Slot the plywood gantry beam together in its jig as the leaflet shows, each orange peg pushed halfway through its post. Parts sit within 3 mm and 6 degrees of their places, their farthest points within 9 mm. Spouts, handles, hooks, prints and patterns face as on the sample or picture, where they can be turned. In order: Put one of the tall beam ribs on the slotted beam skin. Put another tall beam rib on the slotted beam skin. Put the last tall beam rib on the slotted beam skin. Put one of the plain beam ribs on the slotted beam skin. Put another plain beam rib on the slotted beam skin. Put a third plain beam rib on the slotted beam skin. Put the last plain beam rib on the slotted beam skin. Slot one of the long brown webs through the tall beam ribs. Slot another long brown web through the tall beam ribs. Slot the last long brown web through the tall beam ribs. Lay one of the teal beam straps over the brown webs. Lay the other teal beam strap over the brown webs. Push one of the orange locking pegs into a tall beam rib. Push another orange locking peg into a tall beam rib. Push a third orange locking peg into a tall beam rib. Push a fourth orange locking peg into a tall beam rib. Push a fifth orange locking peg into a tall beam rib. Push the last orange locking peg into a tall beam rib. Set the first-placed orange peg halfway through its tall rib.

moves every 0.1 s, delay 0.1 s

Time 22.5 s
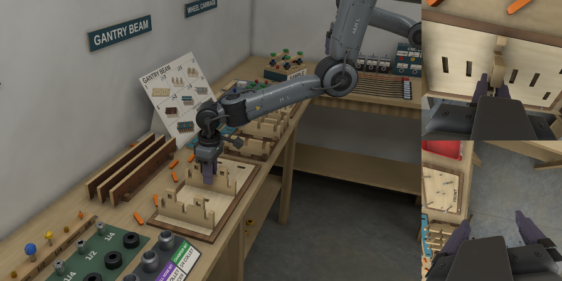C527 R638608664500600500600500500094e688572594 L495663501500600499542501591027e581580502

hold
hold
L500492500
L501483501
L503470506
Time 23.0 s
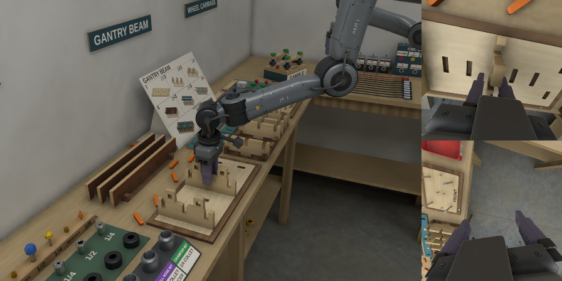C527 R638608664500600500600500500094e688572594 L495661501500600499542500591032e582580502

L507461514
L515467529
L523481544
L529491553
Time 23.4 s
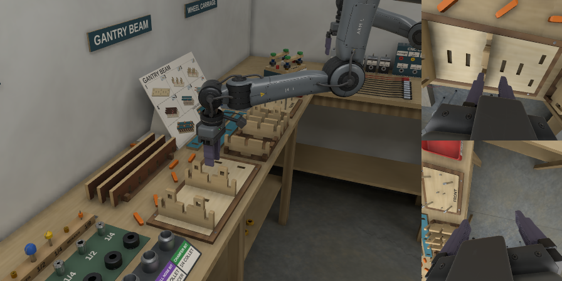C527 R637608664500600500600500500094e688572594 L500646510500600499542501591032e591581504

L529495555
L528496554
L528497554
L527497554
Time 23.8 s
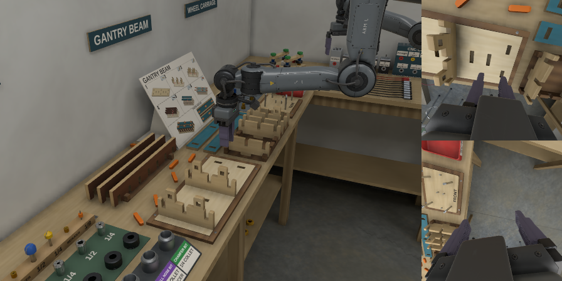C527 R638608664500600500600500500094e688572594 L512644534500600499542501591032e597580502

L528497553
L528496554
L527496554
L527496554
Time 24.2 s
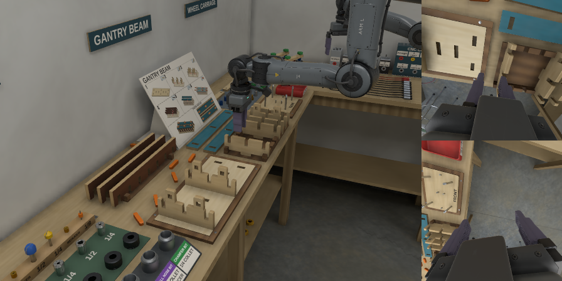C527 R638608664500600500600500500094e688572594 L523642555500600499542501591032e595581501

L528496554501500500500
L528496554
L528496554
L527496554
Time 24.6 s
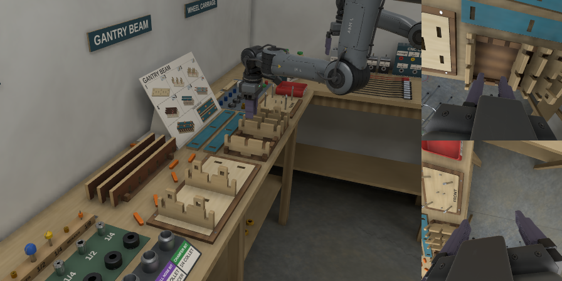C527 R638608664500600500600500500094e688572594 L535641579500600499542501591032e590581507

L528496554
L528496554
L527500552
L522514542
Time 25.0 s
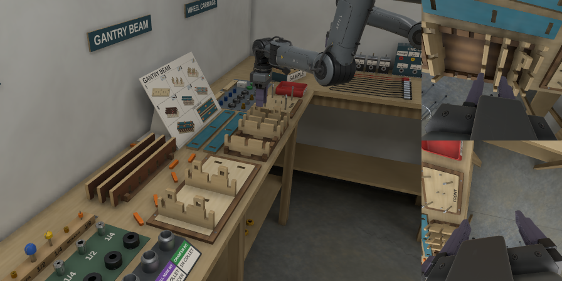C527 R638608664500600500600500500094e688572594 L549639605500600500542501591032e584578525

L516527530
L509527515
L503519505
L500510500
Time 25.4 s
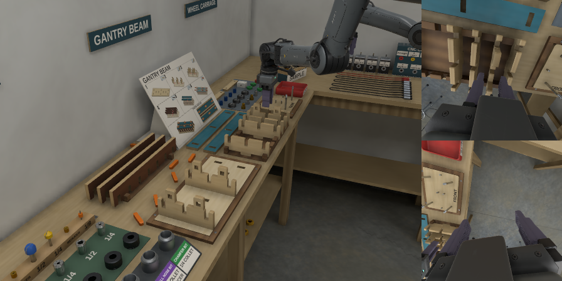C527 R638608664500600500600500500094e688572594 L555649617500600500542500591032e585575534

L500504499
L500501500
hold
hold
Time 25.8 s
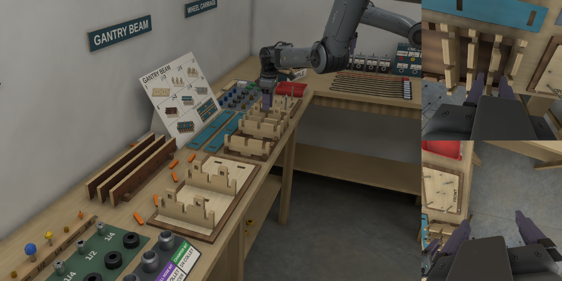C527 R638608664500600500600500500094e688572594 L555651617500600500542500591032e586575535

L500505500
L500512499
L500519500
L499524500
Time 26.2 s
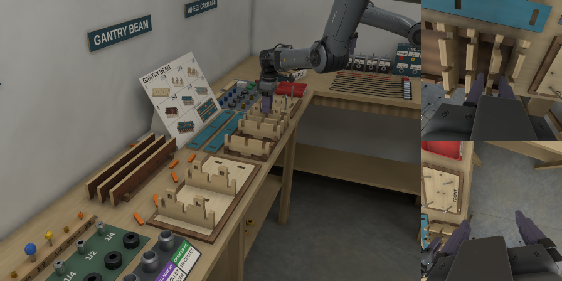C527 R638608664500600500600500500094e688572594 L555654616500600500542500591032e586575535

L499520500
L500514500
L501507500
hold
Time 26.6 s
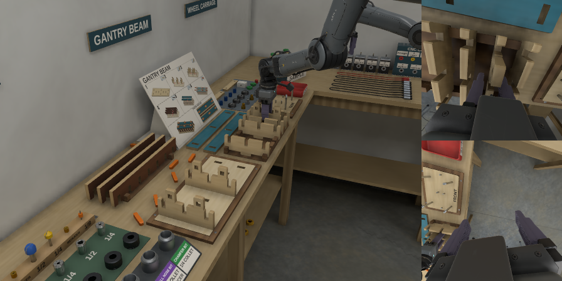C527 R638608664500600500600500500094e688572594 L555662617500600500542500591032e585573539

hold
L500500500501499500468
hold
L500500500500500500500
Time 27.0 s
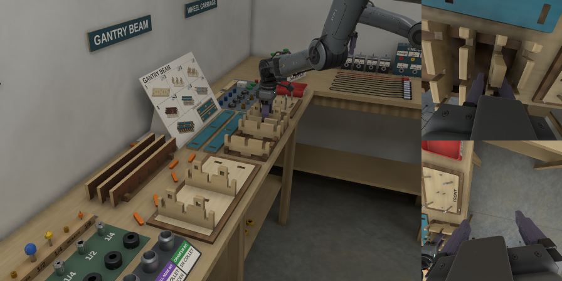C527 R638608664500600500600500500094e688572594 L555662616500600501541499591032e585573538

hold
hold
hold
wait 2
L499492500
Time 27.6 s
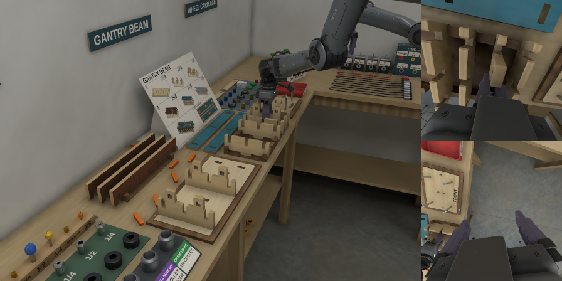C527 R638608664500600500600500500094e688572594 L555662617500600500541500591011e585573538

L499481499
L497466495
L494456488
L485464472
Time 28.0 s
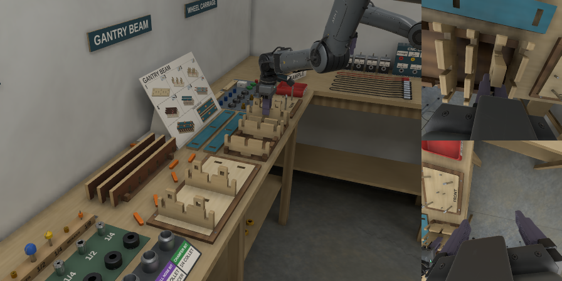C527 R638608664500600500600500500094e688572594 L554651615500600501541499591011e586576531

L475479455
L470492445
L469498444
L469500444
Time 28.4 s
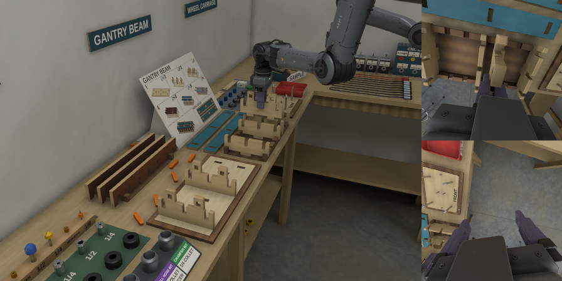C527 R637608664500600500600500500094e688572594 L545643599500600501541499591011e587579519

L469499444
L470499444
L470500445
L469500445
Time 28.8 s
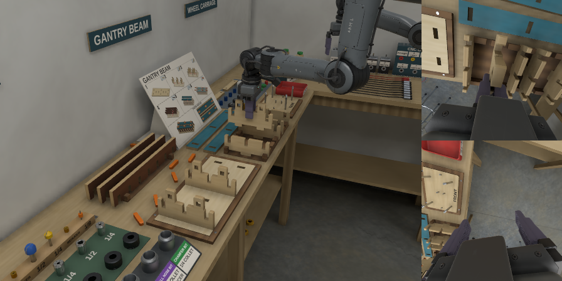C527 R638608664500600500600500500094e688572594 L530643571500600501541499591011e593581505

L470500446
L472504449
L475510454
L480522465
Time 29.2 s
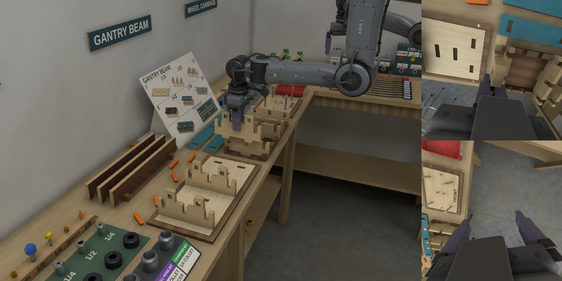C527 R638608664500600500600500500094e688572594 L518643550500600501541499591011e596581503

L487531477
L494528489
L498520496
L499511499
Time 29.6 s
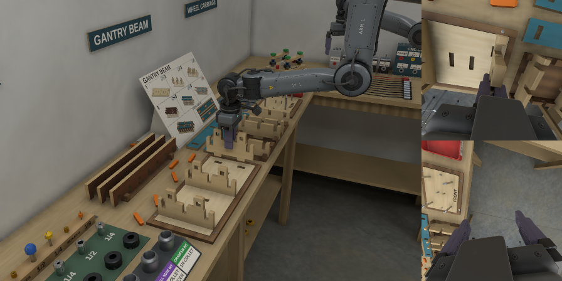C527 R638608664500600500600500500094e688572594 L512655539500600501541499591011e594581505

hold
L500500500
hold
hold
L500504501499501500500
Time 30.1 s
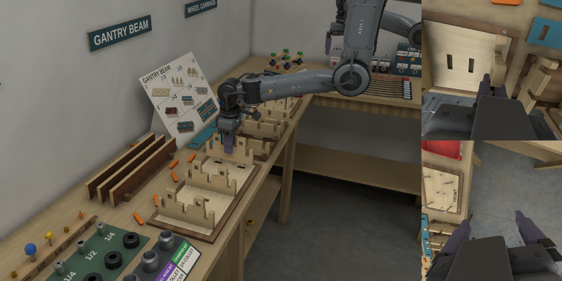C527 R638608664500600500600500500094e688572594 L512657538500600500541500591011e594581505

L501508501
L501509500
L501509499
L500509500
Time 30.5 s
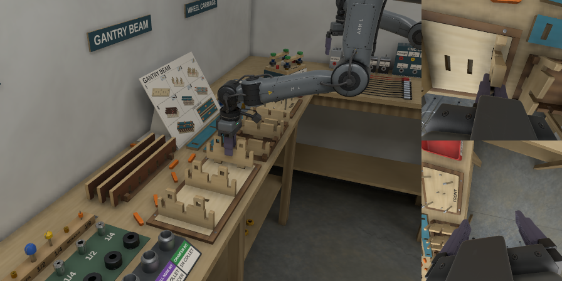C527 R638608664500600500600500500094e688572594 L512660538500600499542500591011e593581504

L501511500501500500500
L501509500501500501500
hold
L501503500500500500500
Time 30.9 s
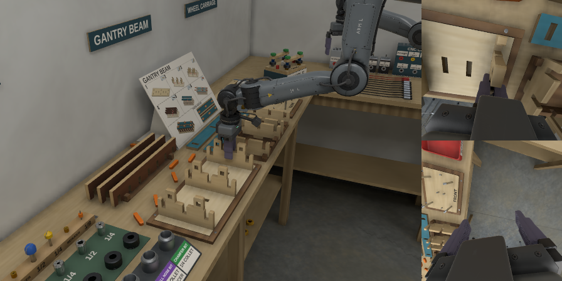C527 R637608664500600500600500500094e688572594 L512663538500600500542500591012e592581505

L501501501
L501500501500500499500
hold
hold
L500500501500500499521
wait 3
